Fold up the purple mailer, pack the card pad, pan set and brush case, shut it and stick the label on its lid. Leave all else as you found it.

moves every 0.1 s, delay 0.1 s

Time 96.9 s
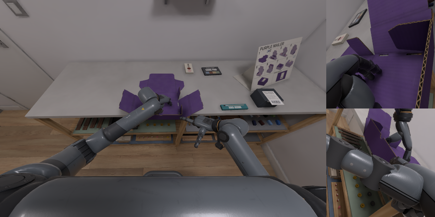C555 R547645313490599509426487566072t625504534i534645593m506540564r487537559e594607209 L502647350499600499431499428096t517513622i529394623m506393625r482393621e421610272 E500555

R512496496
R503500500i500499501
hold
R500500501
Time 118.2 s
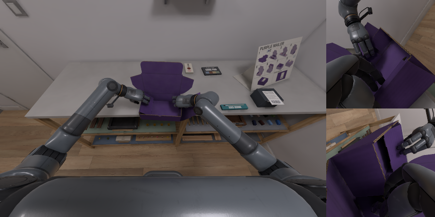C555 R527639355499580560400498502000t520541623i524555620m506554616r485575621e597607254 L468635353517592535402514511044t517483623i526422625m506424624r487462560e399602261 E500555

L498513499510498506500
L498509500506499504500
hold
L496506501
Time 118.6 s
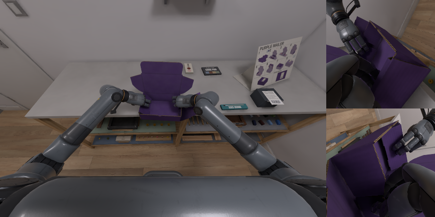C555 R526639355499580560400498502000t520541623i524555620m506554616r485575621e597607254 L468638353511588547401507510045t517483623i527420625m506424624r487462560e399604258 E500555

hold
hold
Lt501493500i500499500m500507500
Lt502488501m500506501
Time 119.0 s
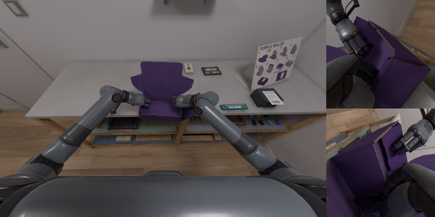C555 R526639355499580560400498502000t520541623i524555620m506554616r485575621e597607254 L468638353512588547401508510045t517483624i527420625m506424624r487462560e399604257 E500555

Lt502488501i499507501m500508500
Lt502487501i499507501m500508500
Lt502488500m500509499
hold
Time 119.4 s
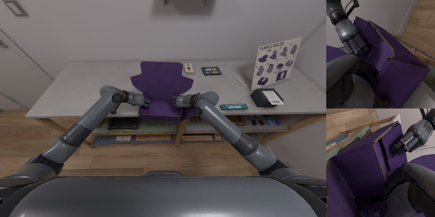C555 R526639355499580560400498502000t520541623i524555620m506554616r485575621e597607254 L468638353512588547401507511028t519470625i526422626m506428626r487462560e399604257 E500555

Lt502485497
L497504501499499501500t503483496i500505500
Lt503483495
Lm500508498
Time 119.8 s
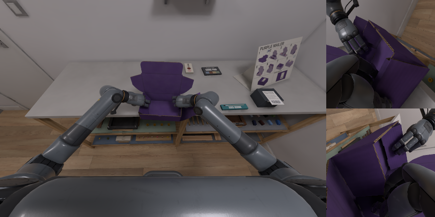C555 R527639355499580560400498502000t520541623i524555620m506554616r485575621e597607254 L468638353511588547401507510025t519466625i526422626m506427626r487462560e399604257 E500555

Lt503485496
hold
L498504501t501495498
L498505502t502493497
Lt501495498i499506500
L497505503t502491497
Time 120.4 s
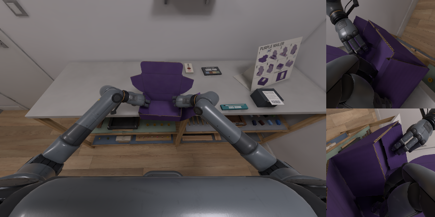C555 R527639355499580560400498502000t520541623i524555620m506554616r485575621e597607254 L468638353511588547401507510025t519467625i526422626m506428626r487462560e399604258 E500555

Lt503486495
Lt503482494i499506500
hold
Lt500497500i500502500m500501499
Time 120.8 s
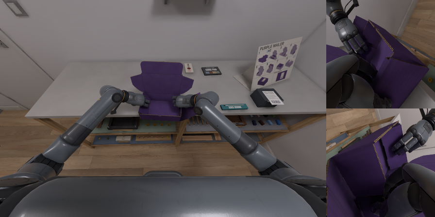C555 R527639355499580560400498502000t520541623i524555620m506554616r485575621e597607254 L468638353511588547401507510024t519466624i526423627m506428626r487462560e399604258 E500555

Lt501493499i499514498m500509500
Lt502487498
Lt503481495
Lt504475492m500508499
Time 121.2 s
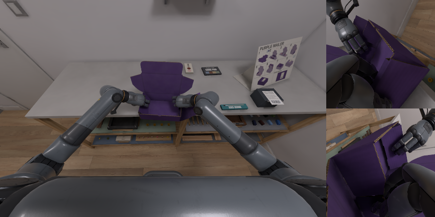C555 R526639355499580560400498502000t520541623i524555620m506554616r485575621e597607254 L468638353511588547401507510023t519467625i526426626m506430627r487462560e399604258 E500555

Lt504477493
hold
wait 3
Lt498513500i500496498m500498500
Lt497517500i501493499m500497500
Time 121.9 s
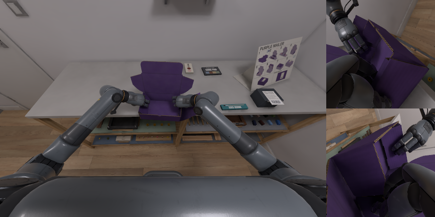C555 R527639355499580560400498502000t520541623i524555620m506554616r485575621e597607254 L467638353511588547401507510021t519465625i526425626m506430628r487462560e399604258 E500555

Lt498516499i501493498m500496500
Lt498513499i500496498
Lt500502500i500504499m500502500
Lt500497501i499506500m500506500
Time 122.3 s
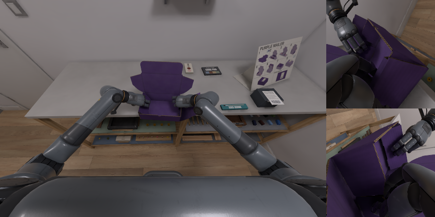C555 R527639355499580560400498502000t520541623i524555620m506554616r485575621e597607254 L467639353511588547401507510044t516482625i527419624m506424628r487462560e399604258 E500555

Lt501494501i499506501m500510500
Li499508501m500511500
Li499508501m500511498
Li499509500m500510497
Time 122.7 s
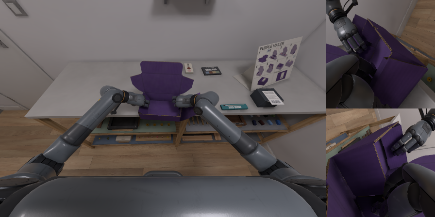C555 R526639355499580560400498502000t520541623i524555620m506554616r485575621e597607254 L467639353511588546401507510035t517478626i526424625m506429629r487462560e399604258 E500555

Lm500506497
Li500503499m500501498
Li500497499m500496498
L499495503495501499500i501493499m500492499
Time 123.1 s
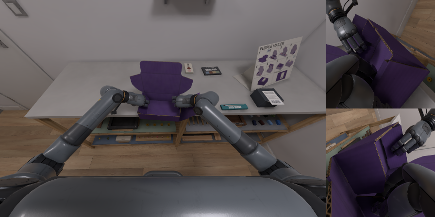C555 R526639355499580560400498502000t520541623i524555620m506555616r485575621e597607254 L467639353511588546401507510029t517477626i526429625m506432627r487462560e399604258 E500555

L502488506488502497500i501493499m500490500
L504483508484502495500i501494498m500492501
L505482508484502494500i500499499m500500502
L504487506489502496500i500504500m500504501
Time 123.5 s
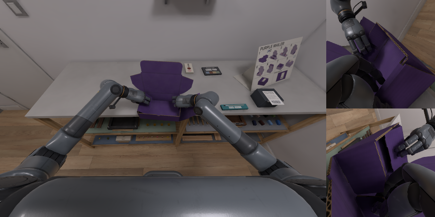C555 R526639355499580560400498502000t520541623i524555620m506555616r485575621e597607254 L468635354515593533401512511039t517477626i527420624m506423626r487462560e400601265 E500555

L503494503495501498500t500498500i499508501m500509501
Lt500496500i499505501m500510500
Lt501493500m500511500
Lt501490499m500511498
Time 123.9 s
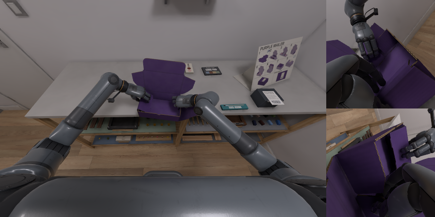C555 R527639355499580560400498502000t520541623i524555620m506554616r485575621e597607254 L470631355520595523402517511035t517479626i526426624m506429629r487462560e402599270 E500555

Lt500496500m500504499
Lt500502500m500496500
L500501500t500503500i500499500m500494500
Lt500503500i500498500m500494500r500499501
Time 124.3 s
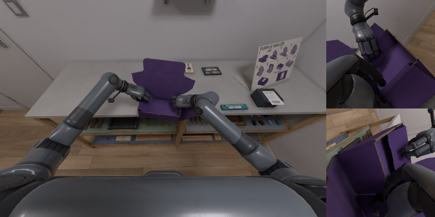C555 R527639355499580560400498502000t520541623i524555620m506554616r485575621e598607254 L470631355520595523402517511033t518478626i526426624m506432628r487462560e402599270 E500555

Lt500503500i500497500m500495500
Lt500503499i500496500m500496499r500499504
Lt500507497i501491500m500492497r500497532
L500503502499500502500t499505497r500486547
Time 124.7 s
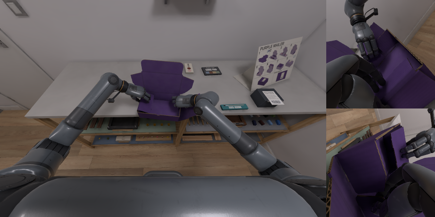C555 R526639355499580560400498502000t520541623i524555620m506554616r485575621e598607254 L470632355520595523402518511043t517483626i526423624m506424628r487461562e402599270 E500555

L498509505498499505500t499502497i500495500m500496496r499475548
L497515507497498508500t499498499i500501500m500502498r498467531
L497519507499498508500t500496500i499505500m500504499r498472516
L498521506502498507500t501492500i500504500m500502500
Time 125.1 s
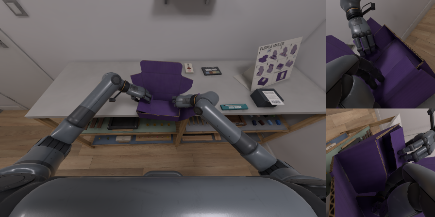C555 R526639355499580560400498502000t520541623i524555620m506555616r485575621e597607254 L469635357513597521401511509052t517486623i527416625m506419624r486441613e403599273 E500555

L500522505503498507500i500503500m500501500
L500518504502499506500t500493500i500503500m500502500r500500501
L500510502t500495500i500504500m500503500r500501500
L500504501501500501500t499504500m500501500r500499500
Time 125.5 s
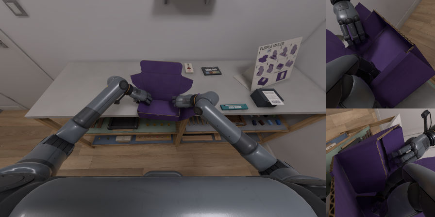C555 R526639355499580560400498502000t520541623i524555620m506555616r485575621e597607254 L468644359503597524400501507040t517478623i527420625m506422624r485424621e404600273 E500555

Li500503500m500501500
Li500503500m500501501
Lt500497500i500500501m500499500r500505500
L499500501t500496500i500499500m500499500
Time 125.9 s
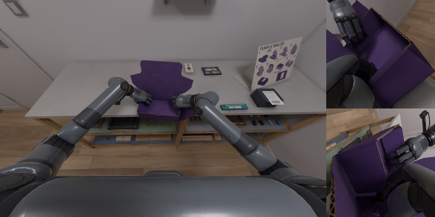C555 R526639355499580560400498502000t520541623i524555620m506555616r485575621e597607254 L468644359502597524400501507043t516482623i526423625m506423624r485423621e404600273 E500555

Lm500499500
L499501501t500497500r500501500
Lr500500499
Lt500497500r500500499
Lr500501500
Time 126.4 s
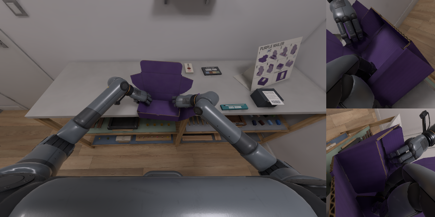C555 R526639355499580560400498502000t520541623i524555620m506555616r485575621e597607254 L468644359502597524400501507037t517476623i526421625m506422624r485426621e404600273 E500555

Lt500498500r500500501
Lt500498500
hold
Lt500498500
Lr500500499
Lt500498500
hold
hold
Lt500498500
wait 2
Lt500502500
Lt501488497i499509499m500505499r500502500
